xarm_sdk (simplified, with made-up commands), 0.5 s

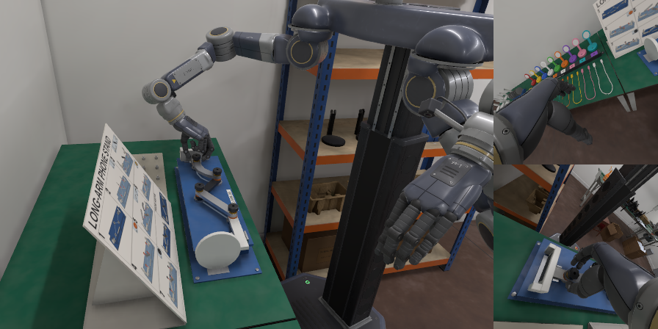R 385 -323 96, 0 1 -100, -89 46 0, 34, tips 15 22 124, 23 71 126, 6 71 125, -10 40 65, -21 38 58. L 338 397 279, 0 0 -100, -100 0 0, 96, tips 15 12 123, 21 -106 124, 4 -106 125, -13 -107 122, -28 -104 102. Base. Camera 781 629 613, -47 -75 -47, -87 50 6
right.set_servo_cartesian([384.8, -323.1, 95.6, -179.9, 0.4, -117.3])
right.set_gripper_position(304)
right.move_thumb(15.2, 22.0, 124.5)
right.move_index(23.4, 71.5, 125.6)
right.move_middle(6.1, 71.1, 124.9)
right.move_ring(-10.2, 40.4, 65.4)
right.move_little(-21.0, 38.5, 57.6)
left.set_servo_cartesian([337.5, 397.3, 279.4, 179.9, 0.2, -89.8])
left.set_gripper_position(850)
left.move_thumb(15.1, 12.0, 123.1)
left.move_index(21.1, -105.7, 124.2)
left.move_middle(4.0, -106.2, 125.3)
left.move_ring(-12.5, -106.9, 121.5)
left.move_little(-28.1, -104.4, 102.2)
base.move(0.0, 0.0, 0.0)

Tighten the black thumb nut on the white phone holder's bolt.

right.set_servo_cartesian([385.3, -323.5, 96.5, -179.9, 0.3, -64.2])
right.set_gripper_position(189)
right.move_thumb(15.3, 29.3, 124.5)
right.move_index(23.4, 62.8, 125.6)
right.move_middle(6.1, 65.4, 124.9)
right.move_ring(-10.3, 39.9, 65.8)
right.move_little(-21.0, 38.6, 59.2)
left.set_servo_cartesian([337.3, 397.7, 279.1, 179.8, 0.2, -89.9])
base.move(-0.1, 0.0, 0.0)
